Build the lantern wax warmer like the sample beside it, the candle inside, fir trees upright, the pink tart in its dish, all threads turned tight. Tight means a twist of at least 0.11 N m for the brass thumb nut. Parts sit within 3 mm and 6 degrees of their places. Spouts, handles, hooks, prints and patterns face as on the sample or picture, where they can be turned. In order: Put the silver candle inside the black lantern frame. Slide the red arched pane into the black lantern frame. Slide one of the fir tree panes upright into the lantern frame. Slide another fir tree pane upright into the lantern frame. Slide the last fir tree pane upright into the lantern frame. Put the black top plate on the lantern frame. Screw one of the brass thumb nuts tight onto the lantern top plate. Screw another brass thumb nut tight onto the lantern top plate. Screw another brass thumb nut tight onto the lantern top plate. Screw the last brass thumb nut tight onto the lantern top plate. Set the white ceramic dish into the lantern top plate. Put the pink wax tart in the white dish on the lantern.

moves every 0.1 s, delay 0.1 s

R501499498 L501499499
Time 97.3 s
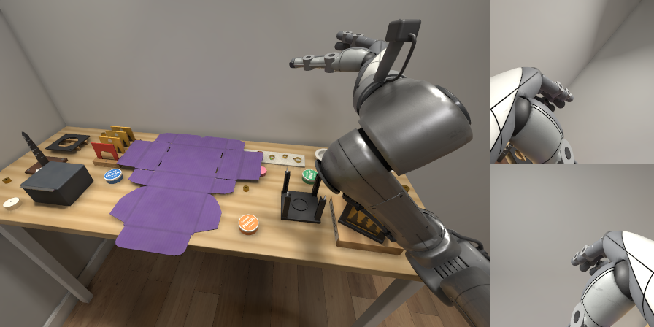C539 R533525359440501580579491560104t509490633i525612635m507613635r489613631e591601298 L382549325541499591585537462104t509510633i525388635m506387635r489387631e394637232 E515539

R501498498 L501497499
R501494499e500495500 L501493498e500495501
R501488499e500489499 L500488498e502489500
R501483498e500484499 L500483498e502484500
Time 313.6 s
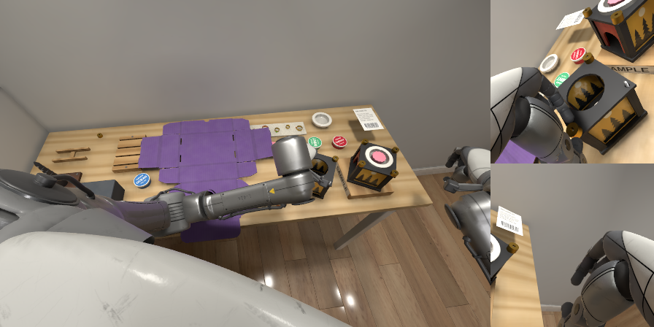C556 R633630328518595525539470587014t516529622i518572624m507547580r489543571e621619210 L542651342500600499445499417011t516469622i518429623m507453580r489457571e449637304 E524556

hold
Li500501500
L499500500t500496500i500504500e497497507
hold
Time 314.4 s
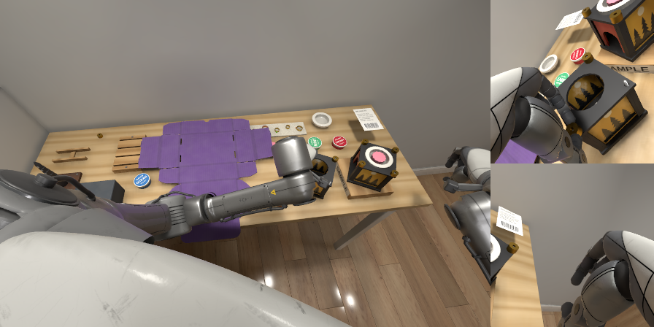C556 R633630328518595525539470587014t516529622i518572624m507547580r489543571e621619209 L542652342499600500444500417005t517464622i519433624m507453580r489457571e450637302 E524556

L498500499500507499500t500498499i500504498
L499500500500514500500t500495498i501510496m500500497r500500498
L499499500500524500500t500491496i502514494r500500497
L499499500500537500500t500490497m500500496r500500497
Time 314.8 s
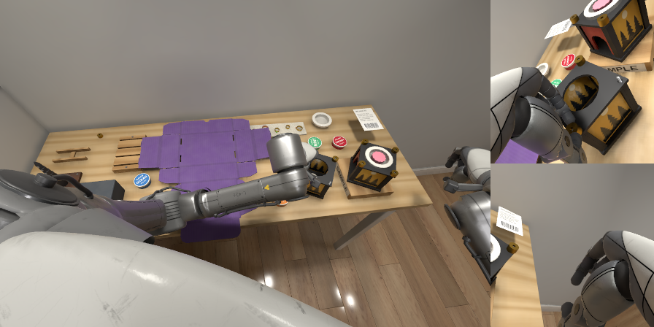C556 R633630328518595525539469587014t516529622i518572624m507547580r489543571e621619210 L542652343499600500430500428003t517463622i518434624m507453579r489456570e446636305 E524556

L499499500500547500500t500490497m500500497r500500497
L499499500499551499500t501489496i502511495m500500497r500500497
L499499500498552499500t501489496m500500497r500500497
L499499500499552500500t501489496m500500497r500500497
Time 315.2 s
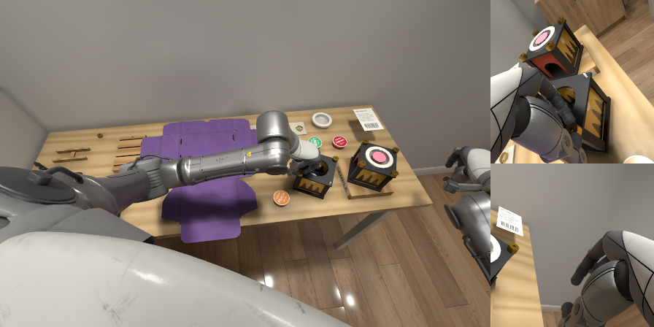C556 R633630327518595525539469587014t516529622i518572624m507547580r489543571e621619209 L542652342499600501400499491003t517463622i518435623m507453575r489456566e435625322 E524556

L500499500499552500500t500489497m500500497r500499497e511457543
L500498499499553500500t500489497m500500497r500499497
L500498499498553500500t500489497i502511496m500500497
L500499499498552500500t501489496m500499497r500499498e543473521
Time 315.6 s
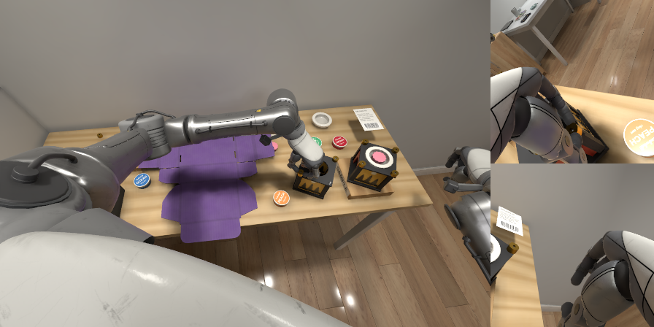C556 R633630327518595525539469587014t516529622i518572624m507547580r489543571e621619209 L542652342499600502424498565003t517463622i519435623m507453571r489455562e439606341 E524556

L500498499499552500500t501489496
L500499499499553500500t501489496r500499499e552474512
L500499499499551501500t501489496m500499499r500499499
L499498499500543501500t501489496
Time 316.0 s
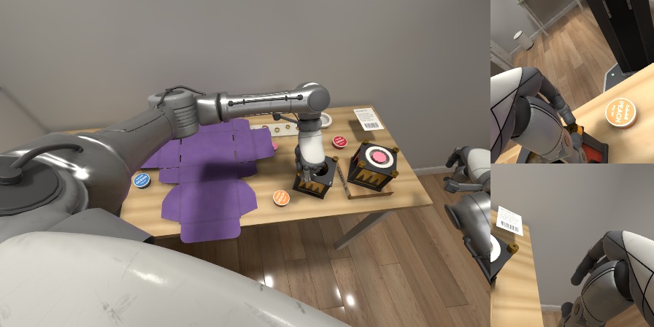C556 R633630327518595525539470587014t516529622i518572624m507547580r489543571e621618209 L542652342501600500492500600003t517463622i519435624m507452568r489454561e457594348 E524556

L499498499500532501500t501489496
L499499499500518501500t501489496
Lt501489496
Lt501489496
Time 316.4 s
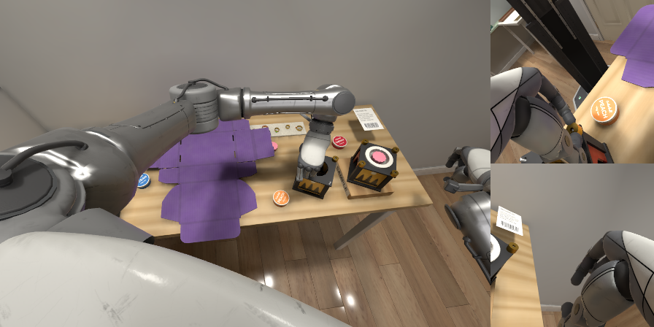C556 R633630327518595525539470587014t516529622i518572624m507547580r489543571e620618209 L542652342500600500531500595004t517463622i519435624m507451568r489454560e470590348 E524556

Lt501489496
Lt500492497i501508496
Lt500497499i500503499
L499498499500498500500t500501500i500499500
L499497499500493500500
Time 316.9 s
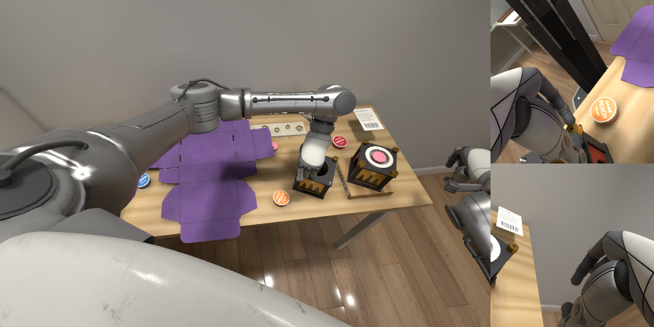C556 R633630327518595525539470587014t516529622i518572624m507547580r489543571e621618209 L542652342499600500531500595005t517464622i518434624m507451568r489454560e471590348 E524556

L499497499500485500500t500501500i500499500
L499497500501471499500t500501500i500499500
L498497500501458499500t500503500i500497500e461510501
L497497500500452499500i500497500
